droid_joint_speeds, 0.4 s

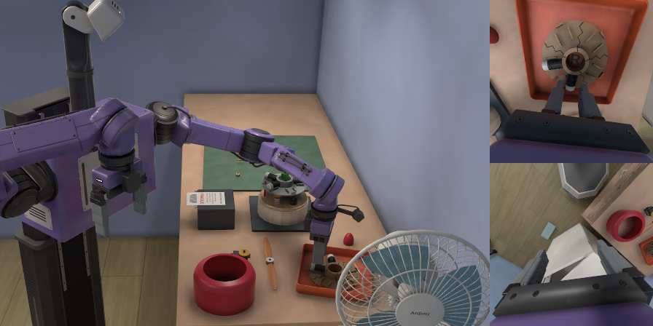R joints 152 53 62 116 -7 -121 98, 375 -199 1137, 0 0 -100, 0 100 0, 94. L joints 67 44 117 79 -68 -119 -91, 588 290 860, 0 0 -100, 33 -95 0, 30. Torso joints 700. Base. Camera 1163 -920 1803, -50 74 -45, 82 58 3

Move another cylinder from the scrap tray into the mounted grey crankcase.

[0.00, 0.00, 0.00, 0.00, 0.00, 0.00, 0.00, 0.00, -0.05, 0.00, -0.02, 0.00, -0.07, 0.09, -0.03, 0.68, 0.000, 0.000, 0.000, 0.000]
